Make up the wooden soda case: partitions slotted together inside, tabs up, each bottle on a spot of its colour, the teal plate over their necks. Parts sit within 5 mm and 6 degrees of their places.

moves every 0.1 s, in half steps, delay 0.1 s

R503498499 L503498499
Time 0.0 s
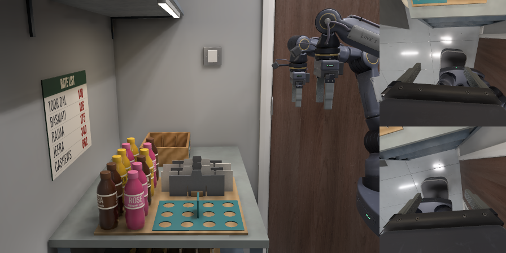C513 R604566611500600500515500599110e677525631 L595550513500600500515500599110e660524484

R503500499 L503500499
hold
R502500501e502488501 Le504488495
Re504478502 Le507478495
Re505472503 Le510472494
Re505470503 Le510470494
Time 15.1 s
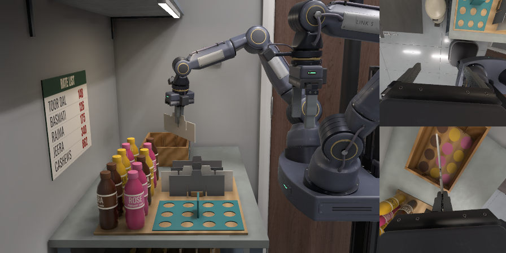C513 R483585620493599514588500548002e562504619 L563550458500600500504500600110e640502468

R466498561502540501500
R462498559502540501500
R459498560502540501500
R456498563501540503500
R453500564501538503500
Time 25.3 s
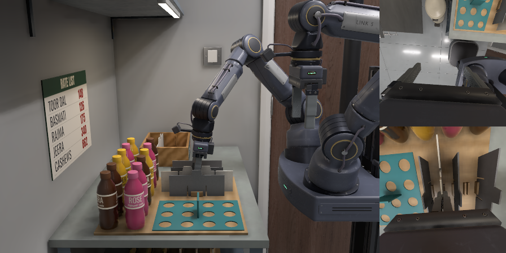C513 R502614544486599500502500600002e551511593 L563550457500600500504500600110e640502468

R503436504
R502426505
R501410516500502500500
R502400532500504500500
R503412553500508500500
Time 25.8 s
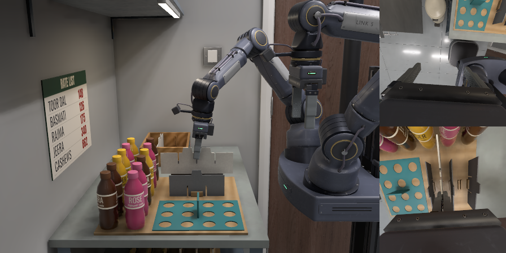C513 R502594547486599500504500600002e559503599 L563550457500600500504500600110e640502468

R502436568500514500500
R501466579500524500500
R499486584502534501500
R497496588502540501500
R495496587502542501500
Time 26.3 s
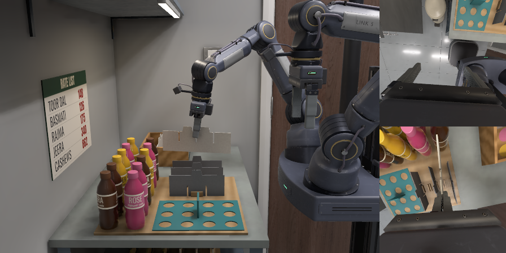C513 R502585566486599504526500596002e567498609 L563550457500600500504500600110e640502468

R493498586500542500500e515494532
R493498583499540502500
R490498584501540503500
R488498583502542501500
R487498581502542501500
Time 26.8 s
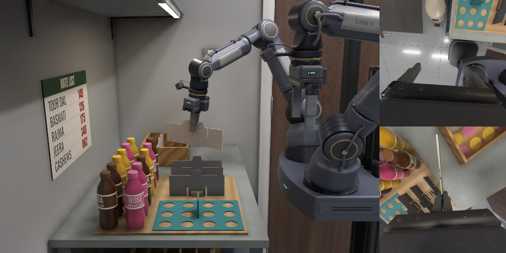C513 R499585587487599509559500580002e571497615 L563550457500600500504500600110e640502468

R484498581502542501500
R483496581502540501500
R482498582500540500500
R480498582502540501500
R479498579502540501500
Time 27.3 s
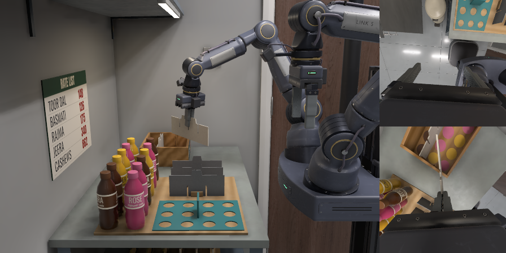C513 R494585608492599514584500554002e570498618 L563550457500600500504500600110e640502468

R476498575502540501500
R475498577501540503500
R473498578501540503500
R472498580502540501500
R467498582502542501500
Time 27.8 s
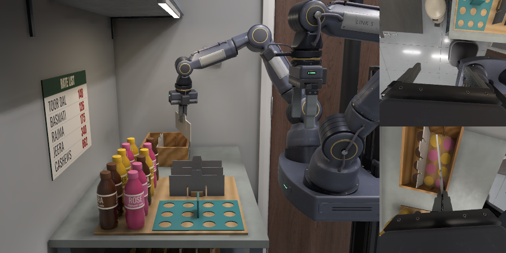C513 R487585628496599517598500520002e564502620 L563550457500600500504500600110e640502468

R464498583502540501500
R465504581500530500500
R467514571500518500500
R477524551502510501500
R487530527
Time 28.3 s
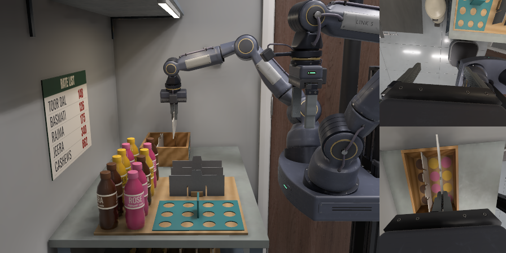C513 R479587647501598518600500497002e554511623 L563550458500600500504500600110e640502468

R495528511
R501520503
R502508501
hold
hold
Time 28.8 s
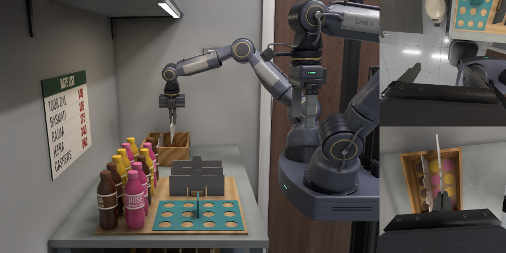C513 R478592648501598518600500497002e552513624 L563550458500600500504500600110e640502468

hold
R501504498497500501500
R501510498
R503516499
R503518499
R504514497
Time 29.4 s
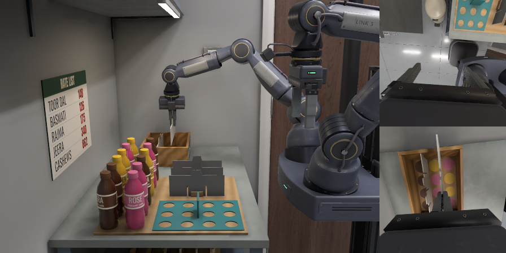C513 R478595648500599517600500497002e551514624 L563550458500600500504500600110e640502468

R502510496
R502506496498500499500
R501506498496500500500
R501508503496500500500
R503512504496500500500
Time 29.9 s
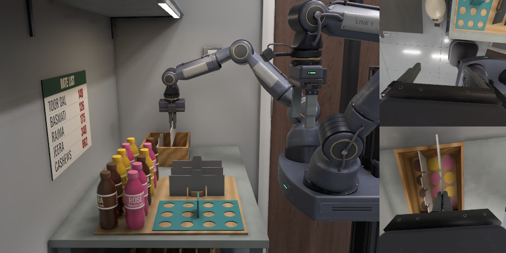C513 R478597647501599515600500497002e551515625 L563550458500600500504500600110e640502468

R503514504497500501500
R501514503
R502516501
R502520501
R502532501
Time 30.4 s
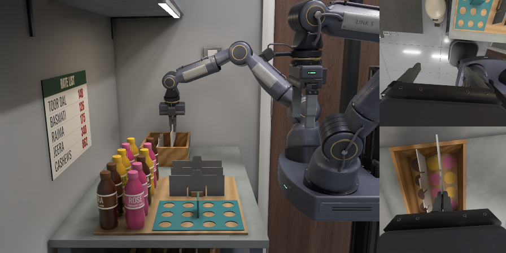C513 R478602648500599514600500497002e550516626 L563550458500600500504500600110e640502468

R502544501
R503550499e487520509
R503546499
R502538501
R502524501
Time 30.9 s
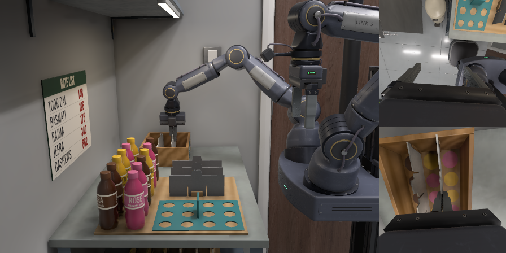C513 R478614648500599514600500497002e547521627 L563550458500600500504500600110e640502468

R503512499
hold
hold
R502498501
R502498501500500500517
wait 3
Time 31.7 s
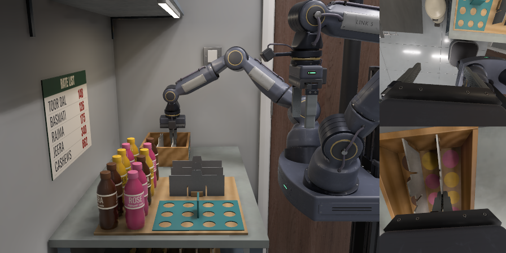C513 R478615648500599514600500496002e546521627 L563550458500600500504500600110e640502468

hold
hold
R502494501
R502474501
R501450498
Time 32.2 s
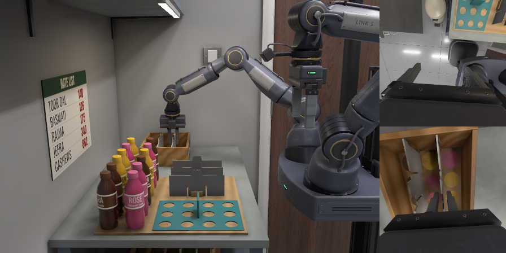C513 R478614648500599514600500496019e547521627 L563550458500600500504500600110e640502468

R501428489
R502426479500498500507
R502440459500490500500
R503462439500480500500
R505480431500470500500
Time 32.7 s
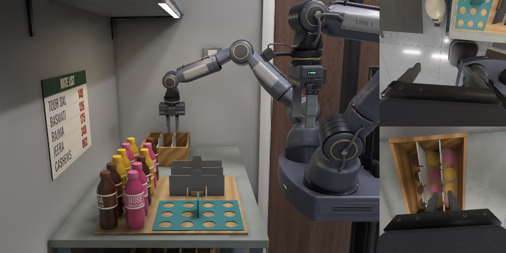C513 R478599640499599514600500503026e552514623 L563550458500600500504500600110e640502468

R507490432500464500500
R509496437500460500500
R509498437498460499500
R511498441500460500500
R513496442500460500500
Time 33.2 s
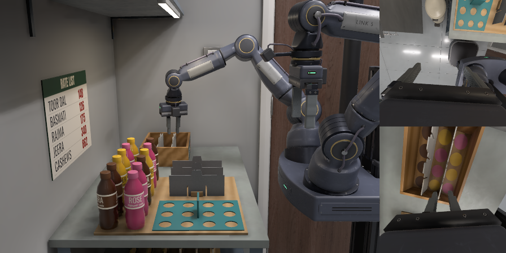C513 R479598623495599513593500536026e555509620 L563550458500600500504500600110e640502468

R515496443500460500500
R515498443500460500500
R517496444500460500500
R520496441500460500500
R521496444500460500500
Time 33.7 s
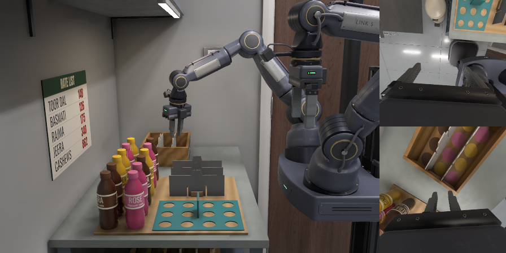C513 R483597609491599511575500567026e558506617 L563550457500600500504500600110e640502468

R524498443498458499500
R525496445498460499500
R526496448500460500500
R526498446500460500500
R529498445500460500500
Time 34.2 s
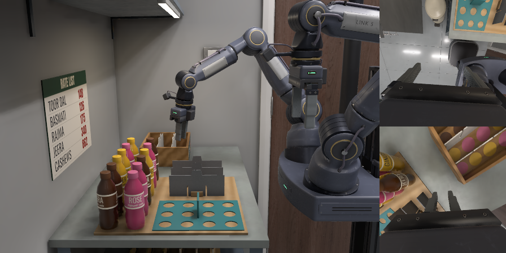C513 R489596594488599506546500589026e561504616 L563550457500600500504500600110e640502468

R533496447500460500500e509494504
R535496448500460500500
R536498449498462499500
R537500447500464500500
R540506446500470500500
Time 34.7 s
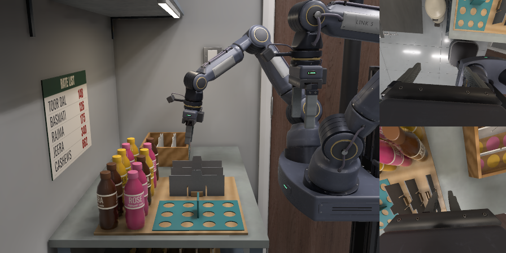C513 R497596580486599502512500599026e564502616 L563550457500600500504500600110e640502468

R540516451500480500500
R531528464498490499500
R518532482
R507524495
hold
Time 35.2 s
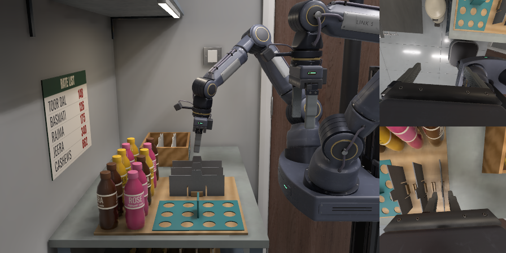C513 R503602572487599500503500600026e562502613 L563550457500600500504500600110e640502468

hold
hold
R501516503
R501536503
R504546502
R504540502
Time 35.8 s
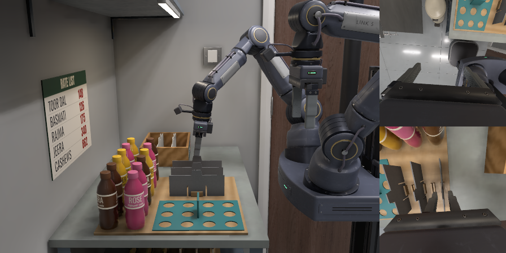C513 R503607572487599500503500600026e559504612 L563550457500600500504500600110e640502468

R502522501
hold
R502498501
R504498502499498502474
hold
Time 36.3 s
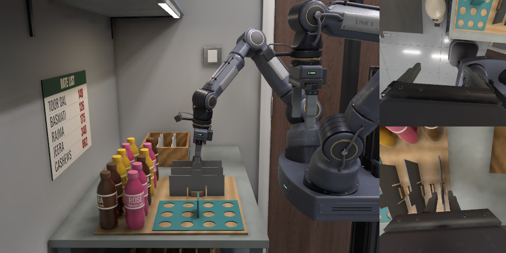C513 R503612572487599500503500600026e558505611 L563550457500600500504500600110e640502468

R502498501500500500500
hold
hold
hold
hold
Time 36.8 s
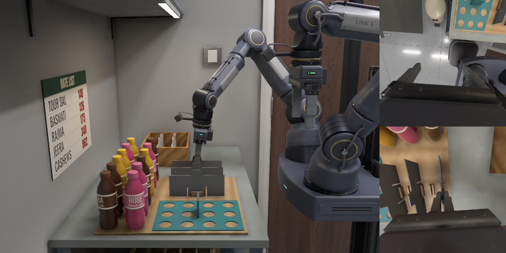C513 R503612572486599500503500600003e558505611 L563550457500600500504500600110e640502468

hold
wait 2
R502478501
R501456503
R501438503
R500434509
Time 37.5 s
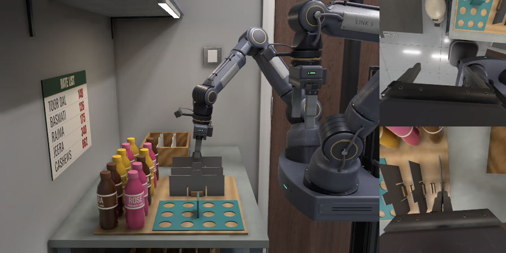C513 R503604572486599500503500600002e562503613 L563550457500600500504500600110e640502468

R495440524
R486448547
R475460573
R468470596501500503500
R464478609
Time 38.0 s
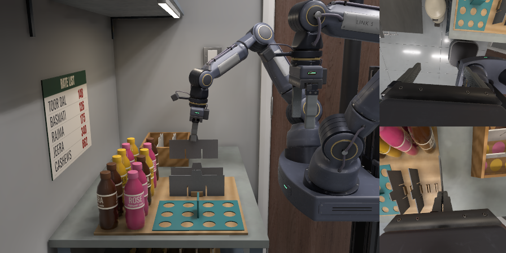C513 R498592586486599500502500600002e568500620 L563550457500600500504500600110e640502468

R464478609
R463478607
R461478610501500503500
R462480608
R463480611501502503500
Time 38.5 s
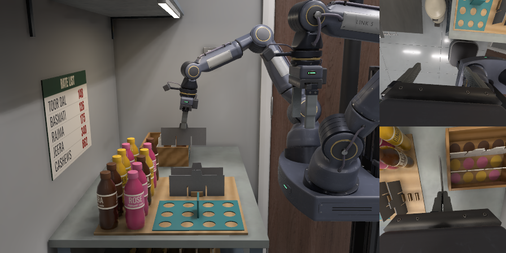C513 R488587614485599500502500600002e569502629 L563550457500600500504500600110e640502468

R464480609501502503500
R462480608
R463480607501500503500
R461480610e476534535
R463482607500500504500
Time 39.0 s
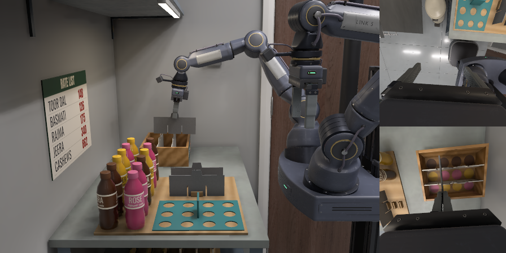C513 R478582642483599500503500600002e565509637 L563550458500600500504500600110e640502468

R465486603
R471496586
R478510567
R488524543
R494532522
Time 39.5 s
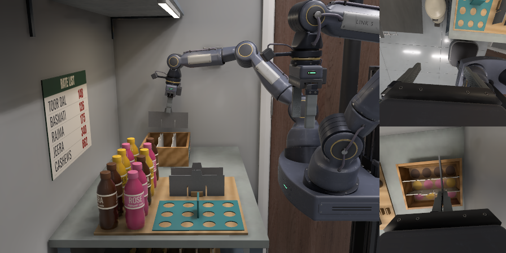C513 R471583662482598500503500600002e558518643 L563550458500600500504500600110e640502468

R498528508
R502520501
R503508499
hold
hold
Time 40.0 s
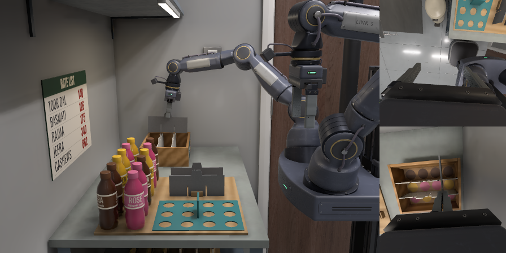C513 R471588663482598500503500600002e557520643 L563550458500600500504500600110e640502468

hold
hold
R501498498
hold
R502498496
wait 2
R503504499
R503512499499500502500
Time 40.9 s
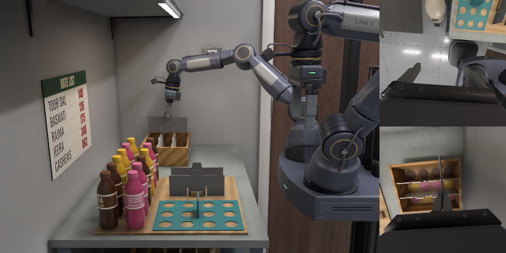C513 R471588663482598501503500600002e557520643 L563550458500600500504500600110e640502468

R503518499
R503518499
R504514500
R506508501
R504504500501500498500
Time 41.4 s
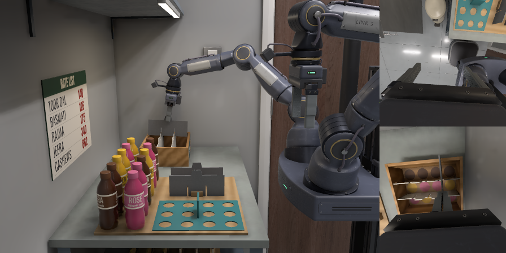C513 R471593663481598500503500600002e557520644 L563550458500600500504500600110e640502468

R501506498500500496500
R498510499499500493500
R497510501499500493500
R498514499
R498514499
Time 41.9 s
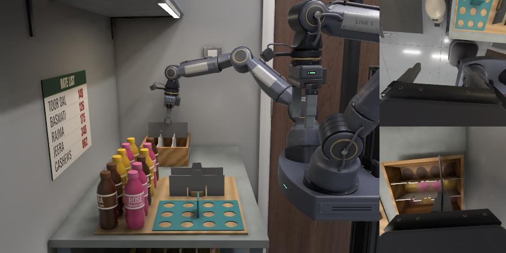C513 R471595663486599500503501600002e554523644 L563550458500600500504500600110e640502468

R501516498
R502518501
R502522501
R503526499
R503524499
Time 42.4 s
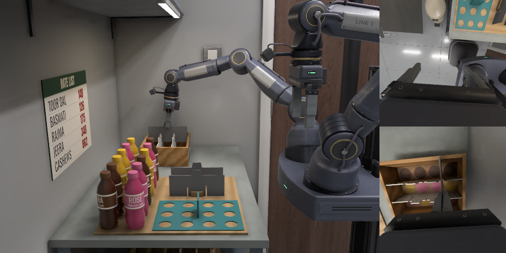C513 R470601662486599500503501600002e553525644 L563550458500600500504500600110e640502468

R502524501
R502530501
R503538499
R503536499
R503528499
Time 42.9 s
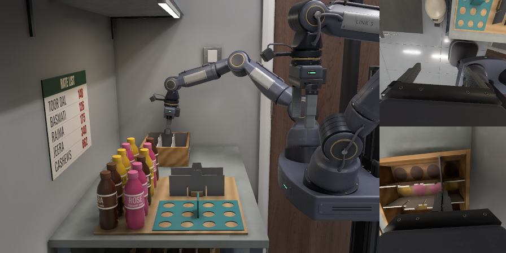C513 R470609663486599500503501600002e552528645 L563550458500600500504500600110e640502468

R503516499
hold
hold
R501498498500500500524
hold
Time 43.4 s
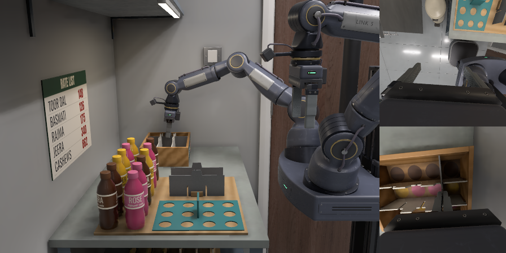C513 R471612663486599500503501600002e551528645 L563550458500600500504500600110e640502468

hold
hold
R502498501
hold
R502494501
R501474498
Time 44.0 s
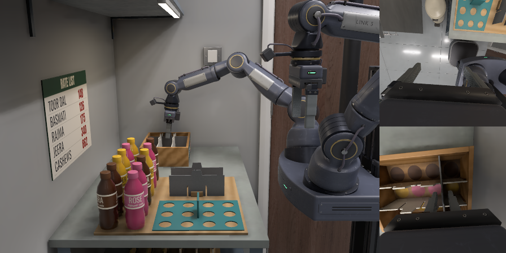C513 R470611663486599500503501600026e551528645 L563550458500600500504500600110e640502468

R503452495
R505440485
R512442470
R518456444
R525474421
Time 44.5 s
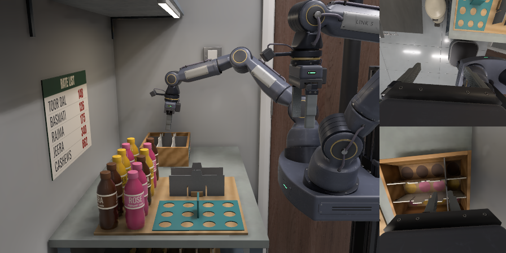C513 R472599656486599500503501600026e555521642 L563550458500600500504500600110e640502468

R530488403
R535494392
R535496392
R536496391
R534496390e515474469
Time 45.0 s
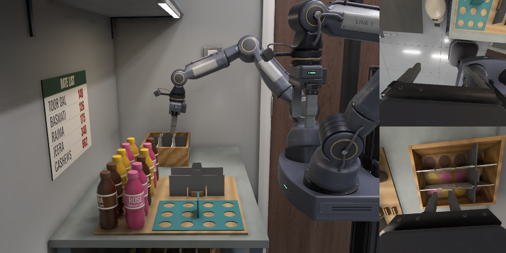C513 R480597630486599500503500600026e561510633 L563550458500600500504500600110e640502468

R534498390e512478470
R535496392e508480466
R534496390e505480462
R535496392e502484463
R536496391e500488460
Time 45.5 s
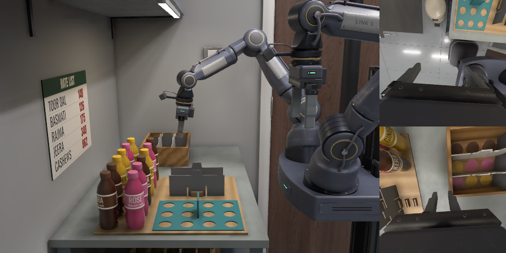C513 R488597602486599500503500600026e563505625 L563550457500600500504500600110e640502468

R535496392e498490459
R534496390500498500500e495492455
R534496390e492494454
R535496392
R536496391
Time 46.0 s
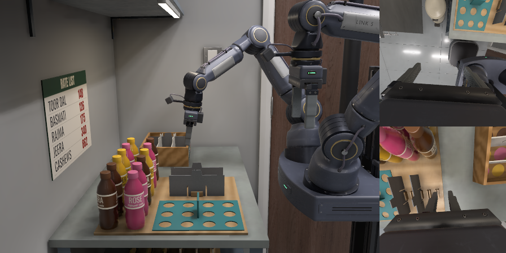C513 R496596574486599500503500600026e562502613 L563550457500600500504500600110e640502468

R533498396
R529508414
R522518437
R515528461
R507530481
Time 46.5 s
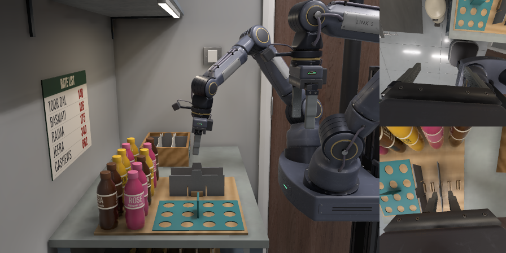C513 R502600553486599500503500600026e559503602 L563550457500600500504500600110e640502468

R504522495
hold
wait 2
R502498501
hold
R502508501
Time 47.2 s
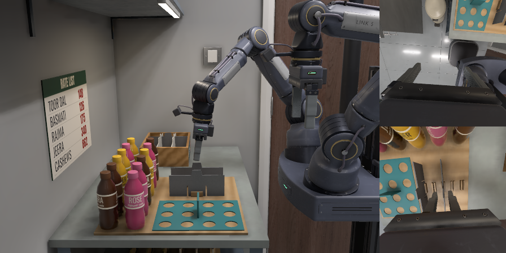C513 R502602552486599500503500600026e558504600 L563550457500600500504500600110e640502468

R503526504501500498500
R502540505
R501542503
R502532501
hold
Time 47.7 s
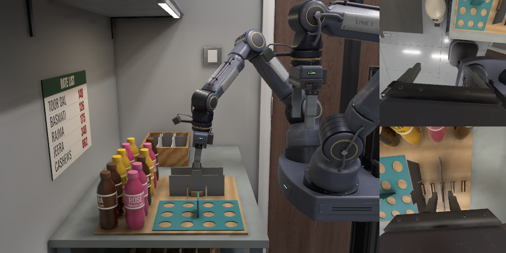C513 R502611553487599501503500600026e554507598 L563550457500600500504500600110e640502468

hold
hold
R504498502499500502474
hold
hold
hold
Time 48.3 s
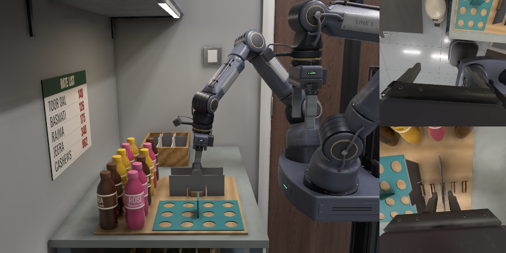C513 R502611553486599500503500600026e555507598 L563550457500600500504500600110e640502468

hold
hold
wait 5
R501500503
R500500504
hold
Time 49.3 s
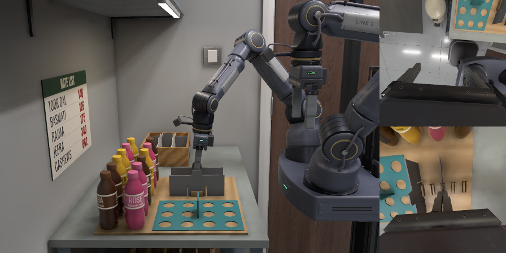C513 R502611553486599500503500600002e554507598 L563550457500600500504500600110e640502468

hold
hold
R503480504
R503458504
R502436505
R500432509
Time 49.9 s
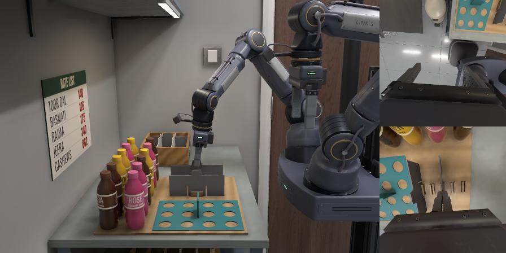C513 R502606553486599500503500600002e557505600 L563550457500600500504500600110e640502468

R492436525
R485450548
R475464577
R469474599
R462478613501500503500
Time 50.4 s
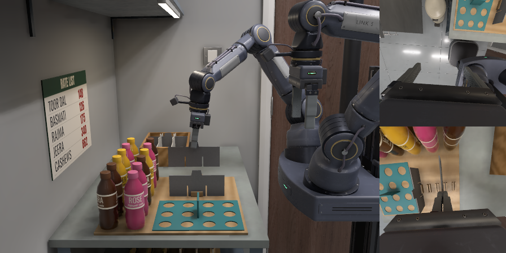C513 R498593565486599500503500600002e563501610 L563550457500600500504500600110e640502468

R462480613
R462480613
R464480614501502503500
R464480614e506510547
R463480611
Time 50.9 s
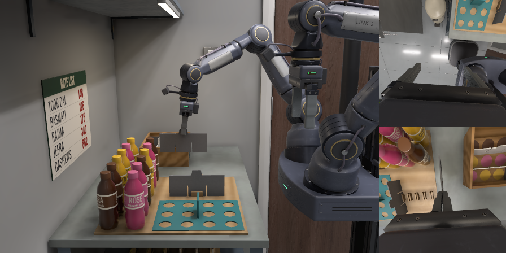C513 R489588594485599500503500600002e565502622 L563550457500600500504500600110e640502468

R462478613499500502500
R463480611500500504500
R463480611
R462480613
R463480611
